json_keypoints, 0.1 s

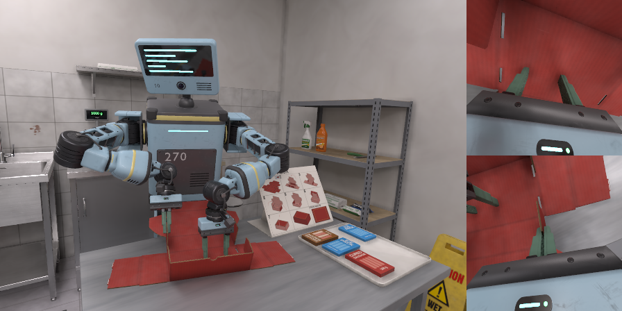R 373 -106 66, 48 -1 -88, -1 -100 0, 2. L 479 48 15, 5 0 -100, 6 -100 0, 59. Base. Camera 1286 -147 480, -94 29 -16, 29 96 3
{"right": {"points": [315.2, -105.1, 171.2, 373.1, -94.5, 66.0, 373.0, -117.0, 66.0]}, "left": {"points": [473.5, 47.9, 134.9, 481.5, 8.3, 15.1, 476.7, 87.6, 15.0]}, "base": [0.0, 0.0, 0.000]}

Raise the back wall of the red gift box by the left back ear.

{"right": {"points": [348.8, -104.3, 185.7, 389.0, -95.3, 72.6, 388.8, -115.3, 72.7]}, "left": {"points": [472.0, 49.1, 119.0, 479.5, 8.9, -0.6, 474.8, 88.3, -1.2]}}
